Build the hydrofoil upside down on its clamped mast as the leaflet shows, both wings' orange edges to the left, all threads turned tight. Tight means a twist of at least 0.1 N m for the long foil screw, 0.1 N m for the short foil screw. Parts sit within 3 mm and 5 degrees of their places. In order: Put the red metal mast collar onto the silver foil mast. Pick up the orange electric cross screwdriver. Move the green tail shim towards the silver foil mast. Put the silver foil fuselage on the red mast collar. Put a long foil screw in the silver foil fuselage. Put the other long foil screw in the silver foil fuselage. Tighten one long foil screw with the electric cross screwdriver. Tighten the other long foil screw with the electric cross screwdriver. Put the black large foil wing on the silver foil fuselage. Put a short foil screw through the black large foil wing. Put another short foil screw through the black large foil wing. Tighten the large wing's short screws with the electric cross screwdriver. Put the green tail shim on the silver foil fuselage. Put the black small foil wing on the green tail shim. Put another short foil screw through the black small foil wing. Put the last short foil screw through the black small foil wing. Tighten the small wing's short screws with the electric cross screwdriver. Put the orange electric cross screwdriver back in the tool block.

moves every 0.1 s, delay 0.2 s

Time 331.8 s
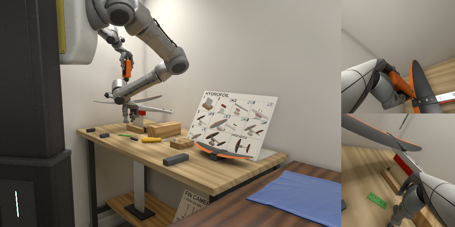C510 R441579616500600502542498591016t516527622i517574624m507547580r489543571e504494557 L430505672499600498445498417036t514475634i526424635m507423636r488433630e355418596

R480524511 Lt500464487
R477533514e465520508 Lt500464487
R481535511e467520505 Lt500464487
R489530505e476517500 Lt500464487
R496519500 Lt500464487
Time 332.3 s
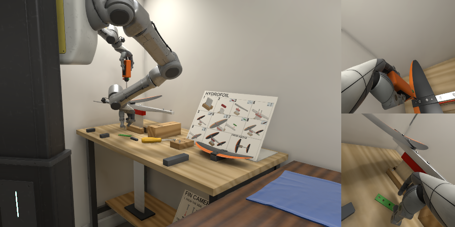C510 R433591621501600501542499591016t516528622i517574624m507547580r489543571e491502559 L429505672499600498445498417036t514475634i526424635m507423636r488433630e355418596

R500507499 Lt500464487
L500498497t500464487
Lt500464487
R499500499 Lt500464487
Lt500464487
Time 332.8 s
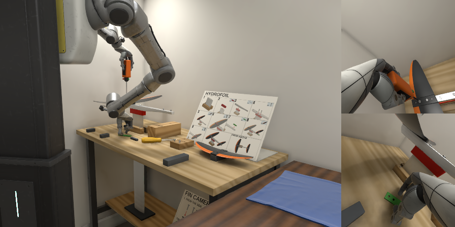C510 R432598622501600502542498591016t516528622i517574624m507547580r489543571e489505558 L430505672499600498445498417036t514475634i526424635m507423636r488433630e355418596

Lt500464487
R500500499 Lt500464487
R500502499 Lt500464487
R499503499 Lt500464488
R499504499 Lt500464488
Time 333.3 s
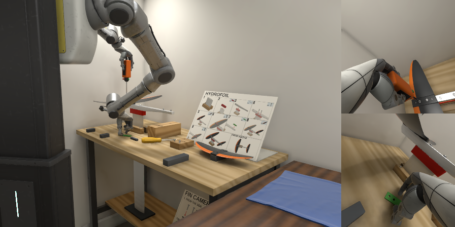C510 R432599622500600502542498591016t516528622i517574624m507547580r489543571e488506558 L429505672499600498445498417036t514475634i526424635m507423636r488433630e355418596

R500504499 Lt500464488
R500503498 Lt500464487
R499504498 Lt500464487
R500499499 Lt500464487
Rt500500501i500501501 Lt500464487
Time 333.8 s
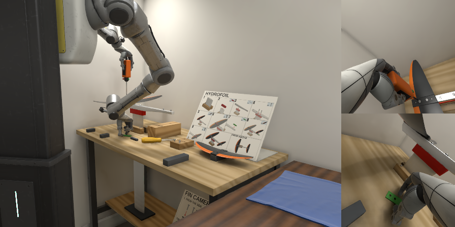C510 R432600622501600502542498591016t516528622i518574623m507547580r489543571e488507558 L429505672499600498445498417036t514475634i526424635m507423636r488433630e355418596

Lt500464487
Lt500464487
Lt500464487
Lt500464487
Rt500501500i499500500 Lt500464487
R499499499t501504500i500496500 Lt500464487
Rt501505500i501495500 Lt500464487
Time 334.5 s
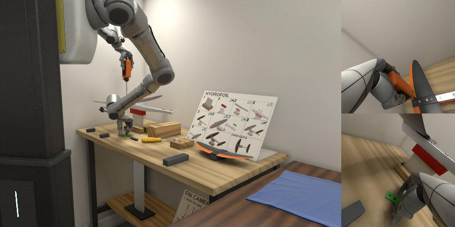C510 R432600622500600502542498591016t516528622i518574623m507547580r489543571e488507558 L429505672499600498445498417036t514475634i526424635m507423636r488433630e355418596

Rt501505500 Lt500464487
R499499498t501505500i501495500 Lt500464487
Rt501505500i500495500 Lt500464487
Rt501505500i500495500 Lt501464487
Rt500502499i500499499 Lt501464487
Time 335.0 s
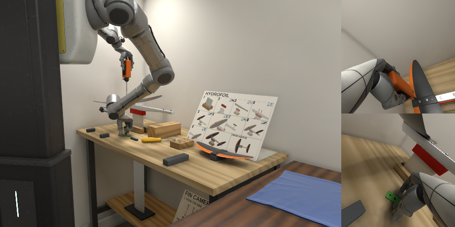C510 R432600622500600502542498591006t517535622i519568624m507547580r489543571e488507557 L429505672499600498445498417036t514475634i526424635m507423636r488433630e355418596

Rt500504498i500496498m500500497r500500498 Lt501464487
Rt500505498r500500497 Lt501464487r500500501
Ri501495498m500500496r500500497 Lt501464487
R499500499m500500497r500500497 Lt501464487r500499501
Rm500500497r500500497 Lt501464487m499516494r500497501
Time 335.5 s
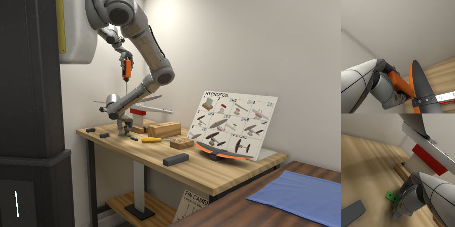C510 R432600622500600502542498591005t517535622i518567623m507547577r489544568e488507557 L429505672499600498445498417036t514475634i526424635m507423636r488433631e355418596

Rt500505499m500500497r500500497 Lt501464487
Lt501464487r500498500
Rt500505499m500500497r500501497 Lt501464487
Lt501464488i498519495r501501499
Lt501464488r501503499
Rt500505498m500501498r500501499 Lt501464488r500503499
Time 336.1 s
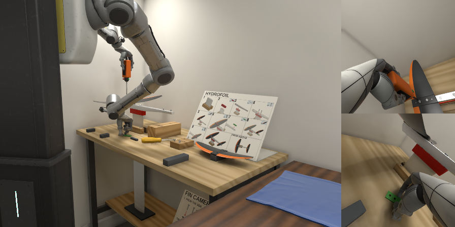C510 R432600622501600502542498591005t517535622i519567623m507547572r489544563e488507558 L429505672499600498445498417036t514475634i526424635m507423636r488431632e355418596

L498497497t501464487r500503499
R500495499 L495491491502500499500t501464487r500501500
R500490499 L490482483504500498500t501464487e484480496
R501482498 L483471472507500497500t501464487r500499500e463475496
R501477497 L477464462509501496500t501464487r500499500e445477496
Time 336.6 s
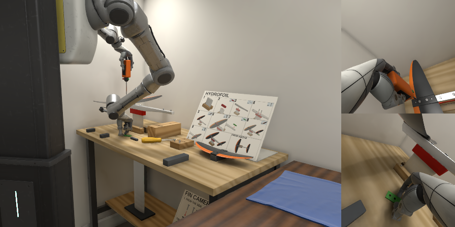C510 R432599622500600502542498591006t517535622i519567623m507548569r489545562e489506558 L429503671500600500445500416036t514476634i526424636m507423636r488433631e352413594

R505470495500502500500 L473458456511501495500t501464487e437481494
R509464494500503500500 L472456455511501495500t501464487r500502500e439485490
R514457493501504500500 L473456455511501495500t501464487e444487486
R517453492501505501500 L475457455511501495500t501464487r500501500e450487483
R519450490500506501500 L476458457510501496500t501464487r500497500e456487481
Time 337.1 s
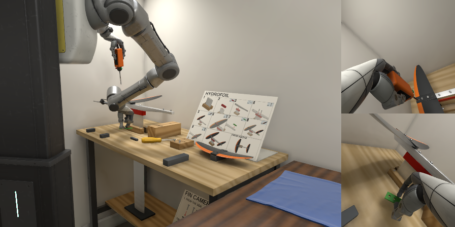C510 R435584621500600502545498589006t517535622i519567623m507548569r489545562e498498558 L417484652507598519445520419036t514475634i526424636m507423636r488433631e321403589

R518449490500506501500 L478461460509501496500t501464487e462489481
R518449490500506501500 L482468468507501497500t501464487r501500500e472492484
R518449490500506501500 L486477477505501498500t501464487r500505499e481493487
R523453489500506501500 L492487488503500499500t501464487
R530460486500507500500 L497494495t501464487r500501500
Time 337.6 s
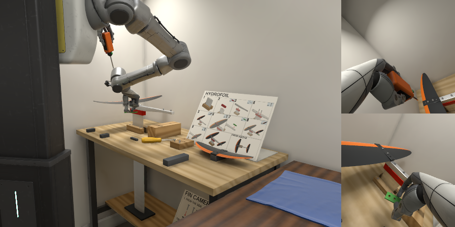C510 R444559616498600504554497584006t517535622i519567623m507548569r489545562e511485556 L407465634515592535446538425036t514476634i526424636m507423636r489432631e302398580

R539472481500507500500e530478480 Lt501464487r500495501
R545485477500506501500e533481472 Lt501464487
R549494475500506501500e534485465 L500498498500500501500t501464487r500498500
R549498475500506501500e532487462 Lt501464487r500505499
R549499475500506500500e530485461 Lt501464487
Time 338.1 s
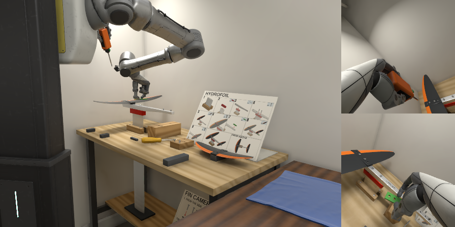C510 R460545609497600505562498579006t517535622i519567623m507548569r489545562e524476548 L406463633516592537446539425036t514476634i526424636m507423636r488431631e301397579

R548500475501506500500e528483460 Lt501464487r500503499
R547499476501506501500e524482460 Lt502464487m498516494r500495501
R545499477500505501500e521481461 Lt502464487
R539499479500504500500e517482466 Lt502464487r500498501
R533499482501504500500e513485471 Lt502464487r501504499
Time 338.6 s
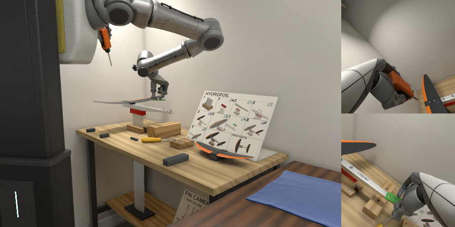C510 R487544596496600507570498571006t517535622i519567623m507548569r489545562e541466523 L406463632515592537446539425036t514475634i526424636m506423636r488432631e301397579

R526499486501504500500e508488480 Lt502464487
R519499490500503500500 Lt502464487r500501500
R510499494 Lt502464487r500499500
Lt502464487
Lt502464487
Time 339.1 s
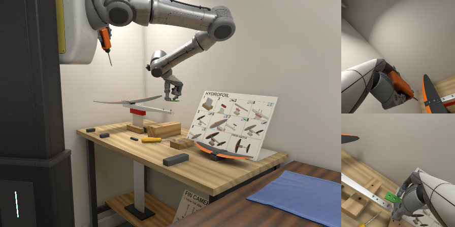C510 R502544589496600508574498567006t517535622i519567623m507548569r489545562e546460512 L406463632515592537446539425036t514476634i526424636m506423636r488432631e301397579

R499498499t500505499 Lt501464487r500502499
Rt500505499 Lt501464487r500503499
Rt500505499 Lt501464487
Rt500505498 Lt501464487
Rt500505498 Lt501464487r500501500
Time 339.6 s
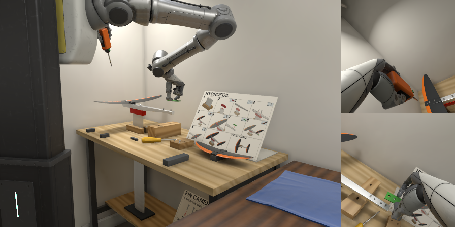C510 R502544589496600508574498567006t517535623i519567623m507548569r489545562e546460512 L406463632515592537446539425036t514476634i526424636m506423636r488433631e301397579

Rt500505498 Lt501464487
Rt500505498 Lt501464487
Rt500505498 L498499499t501464487r501500500
R498498498t500505499 L498499500t501464487
Rt500505499 Lt501464487
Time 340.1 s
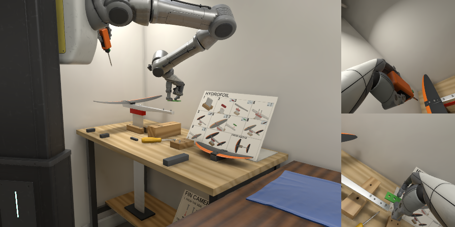C510 R502544589496600508574498567006t517535622i519567623m507548569r489545562e546460512 L406463632515592537446539425036t514476634i526424636m506423636r488433631e301397579

Rt500505498 Lt501464487r500501500
Rt500505498 Lt501464487
Rt500505498 Lt501464487
R497500501501500501500t500505498 Lt501464487r500499500
R491504507502500501500t500505498 Lt501464487
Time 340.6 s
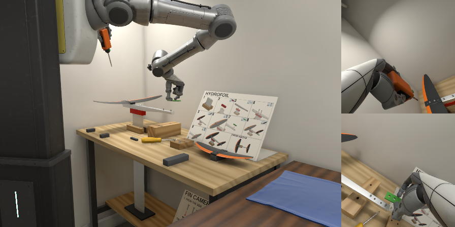C510 R502544589496600508574498567006t517535622i519567623m507548569r489545562e546460512 L406463633515592537446539425036t514476634i526424636m506423636r488433631e301397579

R485509514503501502500t499505499 Lt501464487
R480513519503501503500t499505499 Lt501464487r500502500
R480515519503501503500t499505498 Lt501464487
R486517512t499505498 Lt501464487r500501500
R493514504t499505498 Lt501464487r500498500
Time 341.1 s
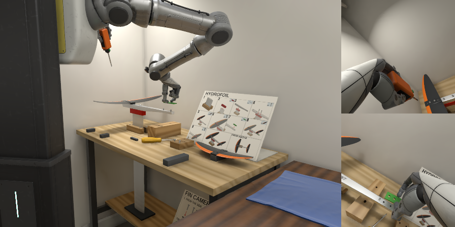C510 R495549596492599512575499566006t517535623i519567623m507548569r489545562e543468519 L406463633515592537446539425036t514476634i526424636m506423636r488433631e301397579

R498507499t499505498 Lt501464487r500497500
R499501499t499505498 Lt501464487r500499500
R499499499t499505498 L499498498t501464487r500503499
Rt499505498i500496499 Lt501464487r500504499
Rt499505498 Lt501464487r500502500
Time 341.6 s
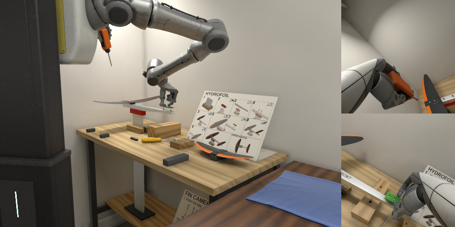C510 R494554597491599512575498566006t517535622i519567623m507548569r489545562e541471520 L406463633515592537446539425036t514476634i526424636m506423636r488432631e301397579

Rt500505498 Lt501464487m500515494r501500500
R499499499501500500500t499505499i501495498 Lt501464487r500498501
R499501499t499505499 Lt501464487
R500504499t499505499 Lt501464487
R500505498t499505498 Lt501464487
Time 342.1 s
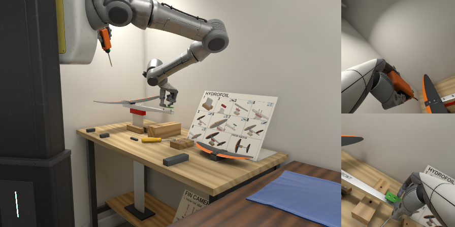C510 R494554598491599513575498566005t517536622i518567624m507548569r489545562e541472520 L406463633515592537446539425036t514475634i526424636m507423636r488432631e301397579

R499505498t499505498 Lt501464487
R499505499t499505498 Lt501464487
R499505499t499504499 Lt501464487
R499504499t499504499e498501504 Lt501464487
R499505499t499505498 Lt501464487
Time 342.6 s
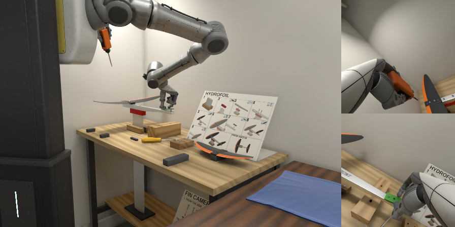C510 R494557598491599513575498566006t517536622i518567624m507548569r489545562e541474520 L406463633515592537446539425036t514475634i526424636m507423636r488432631e301397579

Rt499505499 Lt501464487
R499499499500500500500t499505499 Lt501464487
Rt499506499 Lt501464487
Rt499505499 Lt501464487
Rt499505498 Lt501464487
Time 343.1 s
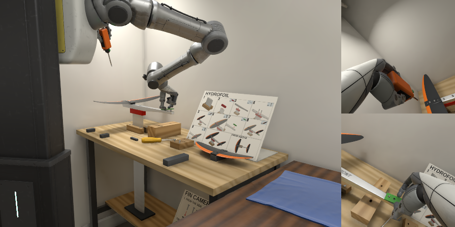C510 R494557598492599513575497566006t517535622i518567623m507548569r489545562e541473521 L406463633515592537446539425036t514475634i526424636m507423636r488432631e301397580

Rt499506498 Lt501464487
Rt499506498 Lt501464487
R499499498t499505498 Lt501464487
R499496498500500501500t499505498 Lt501464487
R499493499t499505498 Lt501464488
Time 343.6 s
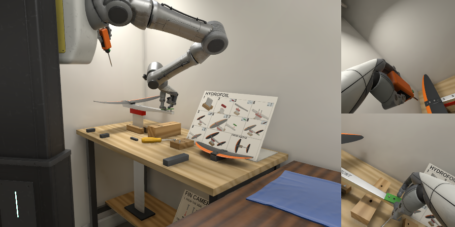C510 R494557598492599513575497566006t517535622i518567623m507548569r489545562e541473521 L406463633515592537446539425036t514475634i526424636m507423636r488432631e301397579

R499491499t499505498 Lt501464488r501500500
R499491499t499505498 Lt501464487
R499493499 Lt501464487
Rt500502500i500498500 Lt501464488
Rt499497502i499502502m500499510r500498508 Lt501464488
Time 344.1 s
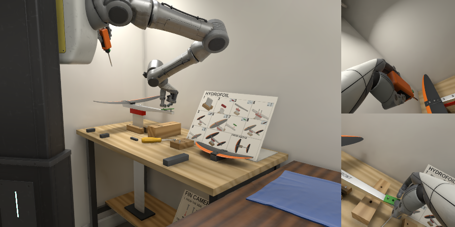C510 R494554598491599513575498566000t518540620i519563622m507548569r489545562e541471520 L406463633515592537446539425036t514476634i526424636m507423636r489432631e301397579

Rt500500502i500499502m500499511r500498509 Lt501464488m499515495
Rt500502501i500497501 Lt501464487
Rt501504500i501495500 Lt501464487
Rt501505500i501495500r500500501 Lt501464487
Rt500499500i500500499 Lt501464487
